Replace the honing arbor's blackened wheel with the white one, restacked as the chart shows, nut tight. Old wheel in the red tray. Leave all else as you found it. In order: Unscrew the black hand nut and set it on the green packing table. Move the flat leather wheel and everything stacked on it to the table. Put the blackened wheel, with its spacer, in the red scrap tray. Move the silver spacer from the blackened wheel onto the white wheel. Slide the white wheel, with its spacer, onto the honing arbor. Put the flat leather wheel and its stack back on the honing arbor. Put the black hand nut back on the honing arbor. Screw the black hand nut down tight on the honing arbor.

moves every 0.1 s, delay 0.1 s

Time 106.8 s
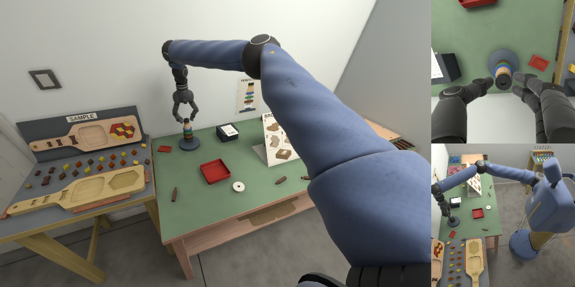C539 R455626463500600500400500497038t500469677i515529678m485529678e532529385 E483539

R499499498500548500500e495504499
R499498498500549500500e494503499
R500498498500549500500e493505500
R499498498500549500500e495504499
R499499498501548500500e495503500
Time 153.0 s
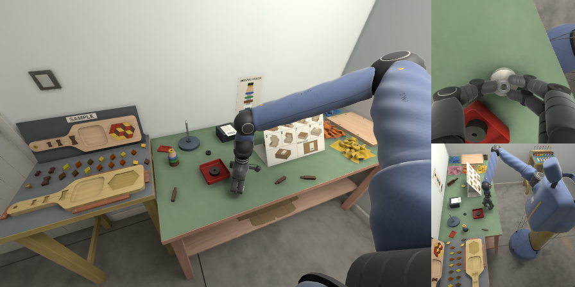C539 R524670375500600500469500405016t500479658i515517659m485517660e621537367 E483539

R499501499
hold
hold
R500499499t500501500i500499500m500498500
R500498499t500500501i500499500m500499500
Rt500498500i500501500m500502500
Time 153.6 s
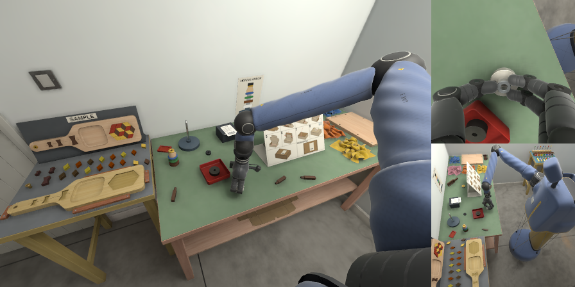C539 R525670375500600500469500405016t500479658i515518660m485517660e621537367 E483539

R499498498t500497500i500503500m500503500
Rt500496500i500504500m500504500
R499497499t500496500i500506500m500506500
R499491499
R500484499500500501500t500499500e508492494
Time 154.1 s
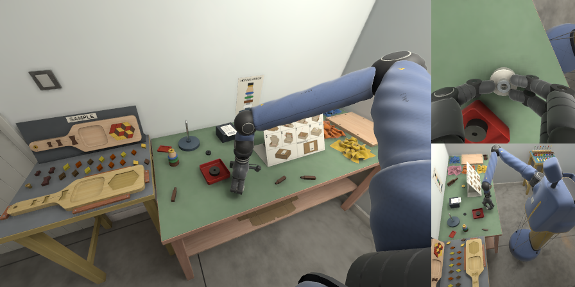C539 R524669375500600500469500405027t500474658i515523660m485524660e621536367 E483539

R500481499501499506500
R501482499502499511500i500501500
R503484498502500515500
R503483498502500516500
R503485499502500515500
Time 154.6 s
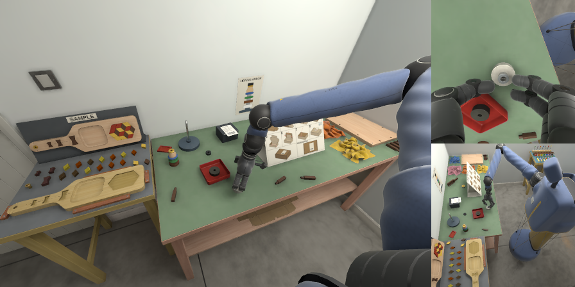C539 R525661375481598503470497405029t500473658i515525660m485525660e640538353 E483539

R501487499502499513500
R500492499501500508500
R499496499500500503500
hold
hold
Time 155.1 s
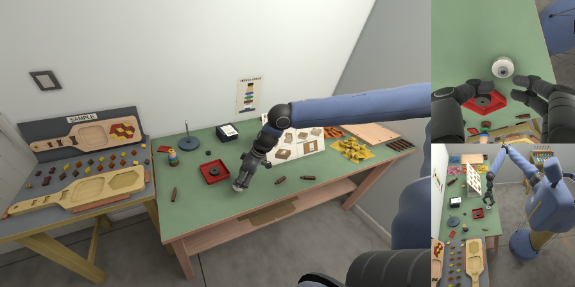C539 R525657375469595505471495404029t500473658i515525660m485525660e650542344 E483539

R500499499
hold
R500499499
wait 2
R500499499m500501501
Rt500492507i500508507m500508507
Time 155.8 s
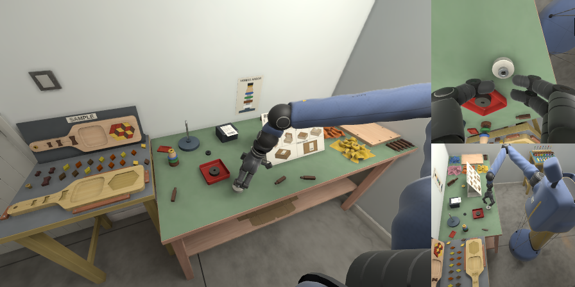C539 R525657375469595504471495404029t500473658i515525660m485525660e650542343 E483539

Rt500475518i500528518m500528518
Rt500451519i500550518m500550518
Rt500447510i500554509m500554509
Rt500466501
Rt500481497i500517498m500517498
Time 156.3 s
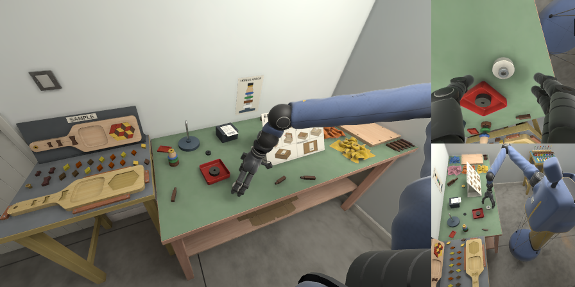C539 R525657375469595504471495404147t500416679i515585679m485585680e650542343 E483539

Rm500505499
hold
Rt500504500i500496500m500496500
Rt500512500i500488500m500488500
hold
Rt500509499i500490499m500491499
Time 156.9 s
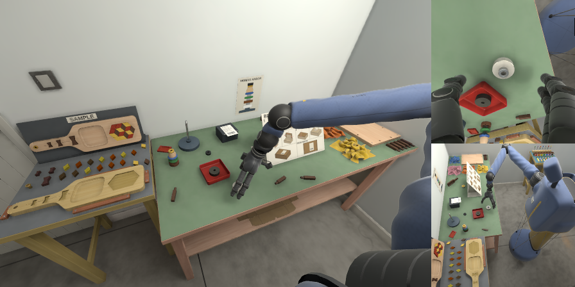C539 R525657375469595504471495404142t500417677i515582679m485581679e650542343 E483539

Rt500507499i500490499m500491499
Rt500506499i500489499m500490499
Rt500506500i500488500m500489500
Rt500507500i500488500m500488500
Rt500508500i500487500m500488500
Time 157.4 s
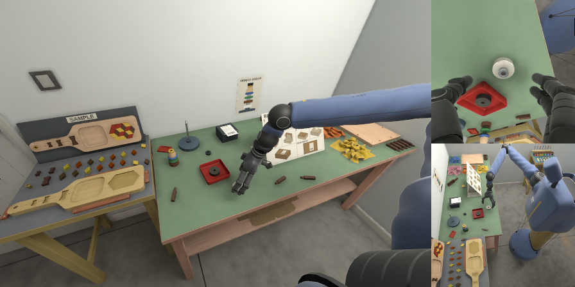C539 R525657375469595504471495404115t500428677i515565678m485566678e650542343 E483539

Rt500508500i500488500m500488500
Rt500508500i500488500m500488500
Rt500509500i500495500m500489500
Rt500509500i500495500m500495500
Rt500510500i500496500m500496500
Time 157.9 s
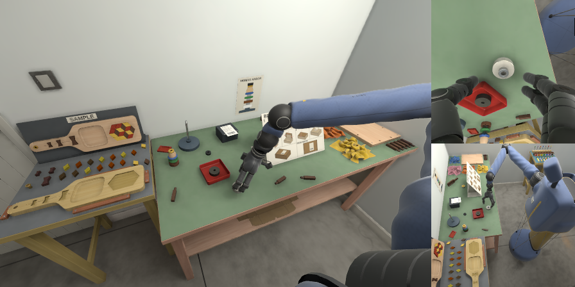C539 R525657375469595504471495404085t500441677i515549678m485548678e650542343 E483539

Rt500509500m500498500
Rt500501500i500497500m500497500
Rt500505500i500494500m500494500
Rt500501500i500499500m500499500
Rt500508499i500496499m500496499
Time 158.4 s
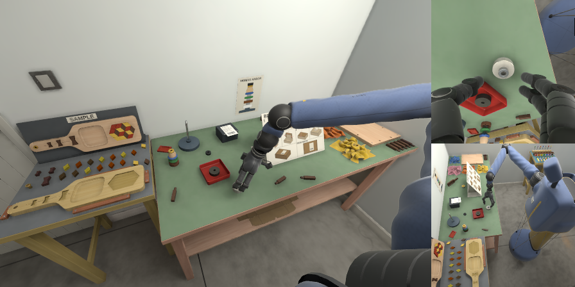C539 R525657375469595504471495404071t500450677i515543678m485543678e650542343 E483539

Rt500502500i500503500m500503500
hold
hold
hold
hold
hold
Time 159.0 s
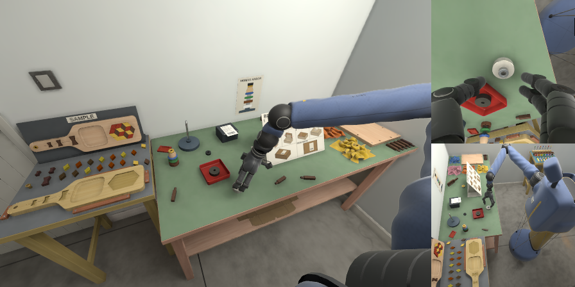C539 R525657375469595504471495404070t500453677i515546678m485545678e650542343 E483539

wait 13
R498498499
hold
hold
hold
R500508499
R500517498e501505501
R500522498
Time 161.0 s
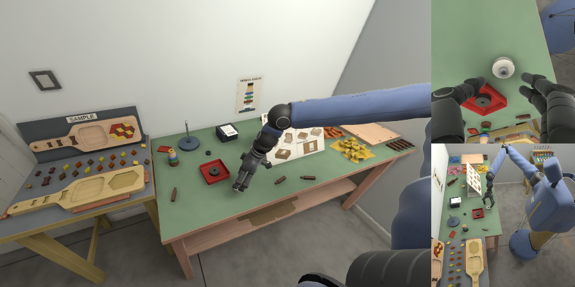C539 R525660376469595504471495404070t500453677i515546678m485545678e650543344 E483539

R499521499
R499516499
R500510498
R500506499
R499505499
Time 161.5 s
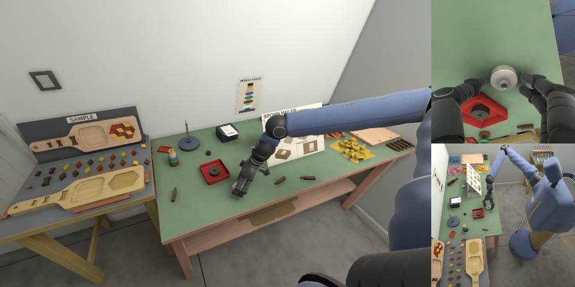C539 R525669375469595504471495404070t500453677i515546678m485545678e648547346 E483539

hold
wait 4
Ri500500501
R499499499t500504500i500496501m500496500
Rt500505500i500495500m500495500
Rt500505500i500495500m500495500
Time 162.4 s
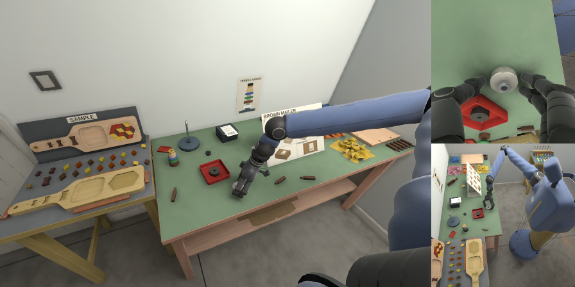C539 R525670376469595504471495404066t500456677i515545678m485543678e648547346 E483539

Rt500505500i500495500m500495500
Rt500505500i500495500m500495500
Rt500505500i500495500m500495500
Rt500505500i500495500m500495500
Rt500505500i500495500m500495500
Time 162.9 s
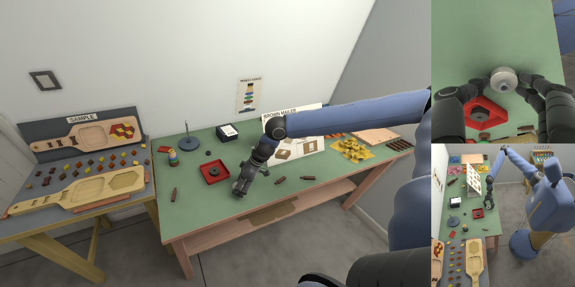C539 R525670376469595504471495404054t500462677i515542678m485536678e648547346 E483539

Rt500500499i500495500m500499500
Rt500499500i500495500
Rt500504499i500499500m500497499
Rt500508499i500497500m500495499
Rt500510498i500495499m500493498
Ri500494499m500492498
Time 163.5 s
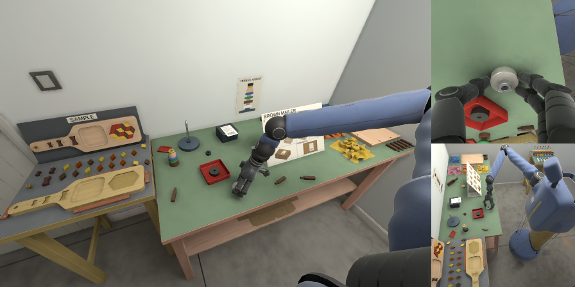C539 R525670376469595504471495404051t500465676i515540678m485536678e648547346 E483539

Rm500491498
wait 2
R499493499
R498487500
R492479507501501500500
R485475516500502500500e491486508
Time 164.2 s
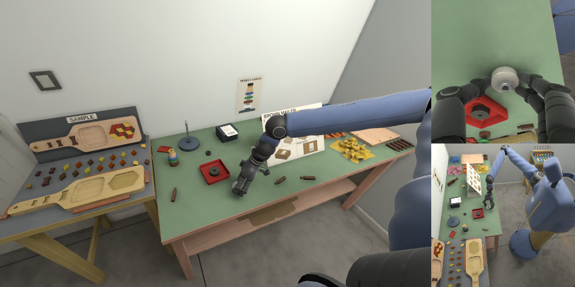C539 R525667376469595504471495404049t500465676i515539678m485536678e648545346 E483539

R478474525500503500500
R473475530500504500500
R471476532500504500500
R471476533500504500500e472485520
R471476533501505500500e471484519
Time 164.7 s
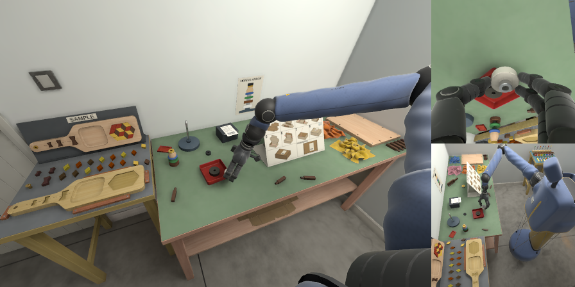C539 R513654391469595506465495406049t500465676i515539678m485536678e636537356 E483539

R471476533501505500500e471486518
R472476532501504500500e471489517
R471476532501504500500e472489516
R471477533501505500500e470490516
R471477533500505500500e470489515
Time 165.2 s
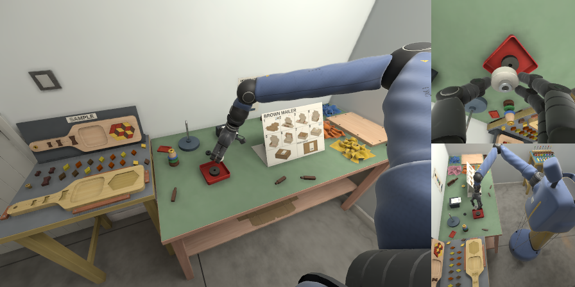C539 R498643409470595509458495409049t500465676i515539678m485536678e620529366 E483539

R472476533501504500500e470490514
R472476532501504500500e469489513
R471476532501505500500
R471476532501505500500
R471476533501504500500
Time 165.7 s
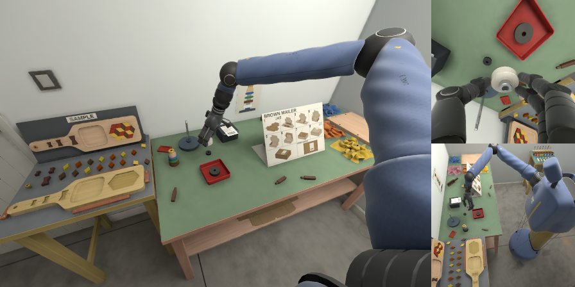C539 R484631427471595511450495413049t500465676i515539678m485536678e603523373 E483539

R471477533501504500500e465491511
R470477533501505500500e464491510
R470479532501505500500e462493510
R470483533501504500500e459496510
R470487535501504500500e457499510
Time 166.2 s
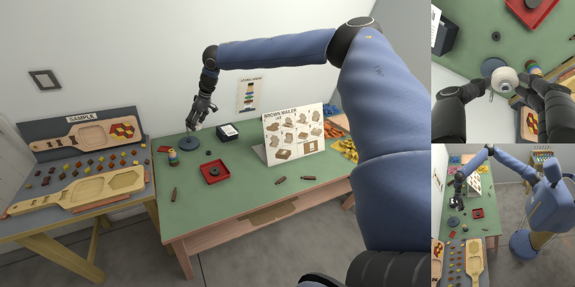C539 R469620445472595513444495417049t500465676i515539678m485536678e584518379 E483539

R470493535501505500500e456503510
R471498533501505500500
R478505523501504500500
R487509513
R495506505
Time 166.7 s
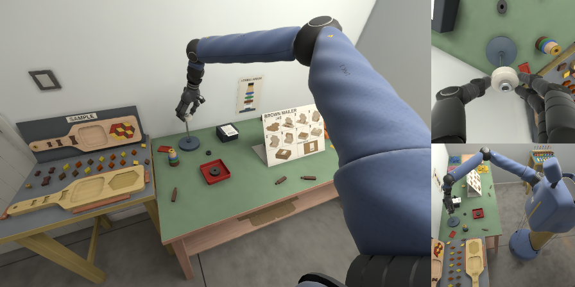C539 R457620462473595515438495422049t500465676i515539678m485536678e566520382 E483539

hold
R500498498501501500500
hold
hold
hold
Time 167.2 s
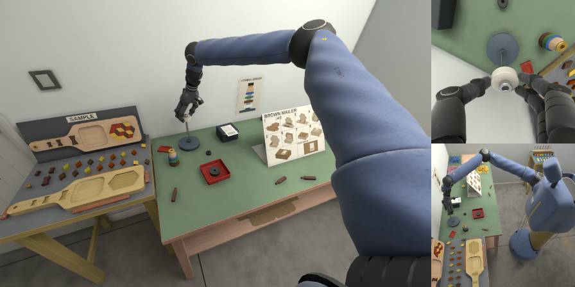C539 R456621463473595516437495422049t500465676i515539678m485536678e565520383 E483539

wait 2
R499499499
R499501500
R498503500
R499504499
R499504499
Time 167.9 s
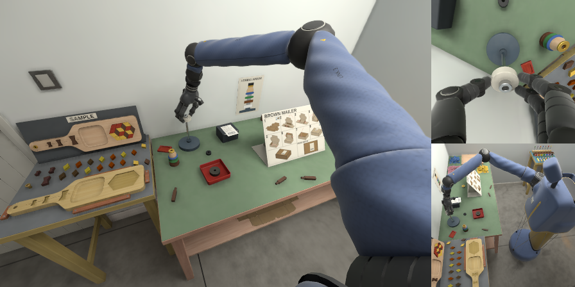C539 R456623463473595516437495422049t500465676i515539678m485536678e565521383 E483539

R500503498
R499503498
R499504498
R499503499
hold
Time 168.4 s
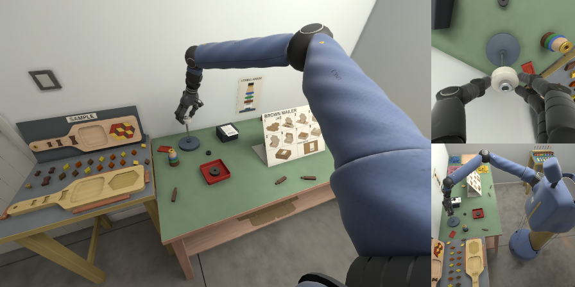C539 R456626463473595516437496422049t500465676i515539678m485536678e565523384 E483539

hold
hold
R499509498
R499520498
R500527499e497517504
R500526499e496517504
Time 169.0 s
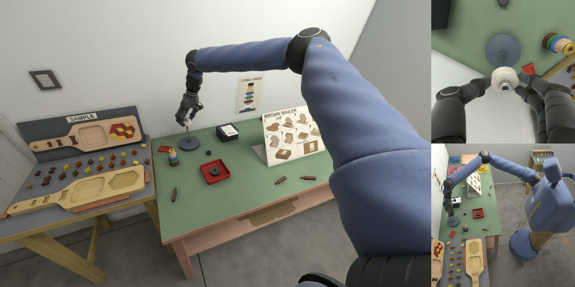C539 R456632463473595516437495422049t500465676i515538678m485536678e565527385 E483539

R500526498e496518504
R500527498e496519504
R499526499e495519504
R499527498e495521504
R499527499e496519503
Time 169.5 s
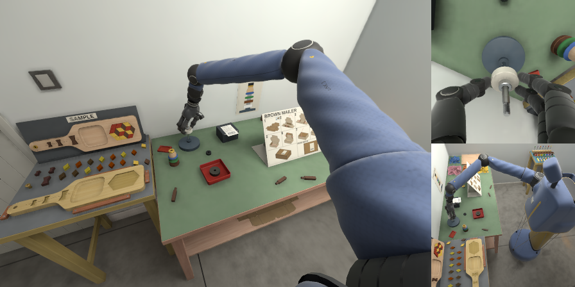C539 R456647463473595516437495422049t500465676i515538678m485536678e563535386 E483539

R500526499
R500522499
R499517499
R499512498
R500507498
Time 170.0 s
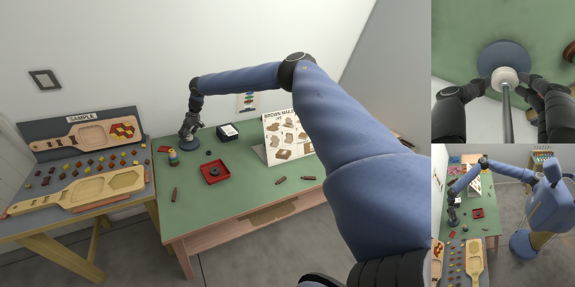C539 R456659463473595516437495422049t500465676i515538678m485536678e562542387 E483539

hold
hold
R499500499
hold
hold
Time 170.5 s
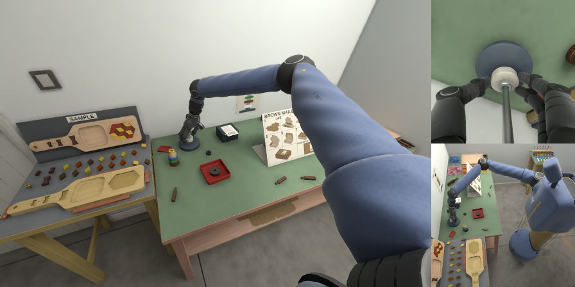C539 R456660463473595516437495422049t500465676i515538678m485536678e563542387 E483539

Rt500505499i500497500m500493499
R500499499500500500500t500502500i500499500m500498500
Rt500499500i500501500m500501500
Rt500498500i500502500m500502500
R499499498t500497500i500503500m500503500
R499497498t500496500i500504500m500504500
R499487498t500490500i500508500m500510500
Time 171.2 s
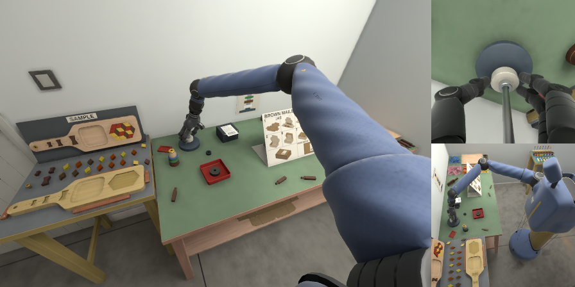C539 R456660463473595516437495422056t500462676i515542678m485539678e563542387 E483539

R499475499t500491500i500505500m500507500
R500463499i500502500e499482498
R500456499e499477497
R499453499e499476496
R499454498t500499500
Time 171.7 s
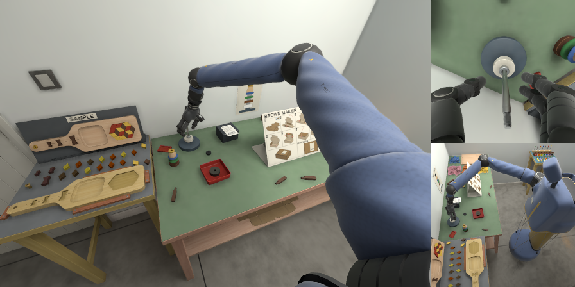C539 R456642463473595516437495422070t500453676i515546678m485546678e565531385 E483539

R499454499
R499455497
R495462486499500498500
R489471472497500496500
R482485460496500494500e478484498
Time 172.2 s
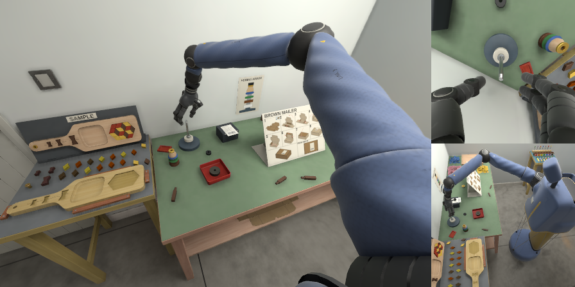C539 R454622458475596515437495422071t500452676i515546678m485546678e564520383 E483539

R479498454496500492500
R478511452496500491500
R480518453495500491500
R482524456495500492500
R483528458495500492500e466510502
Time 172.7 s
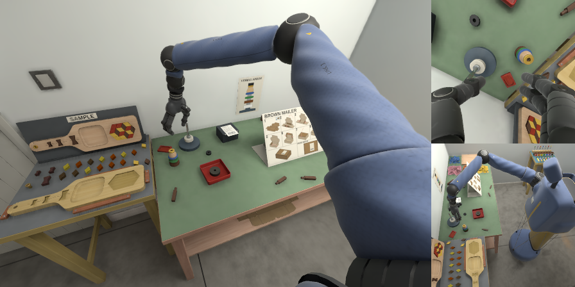C539 R443629433490599506436498423071t500452676i515546678m485546678e551518383 E483539

R484531461495500492500e463512502
R485529466495500492500
R489524476496500494500
R494519486
R499509494
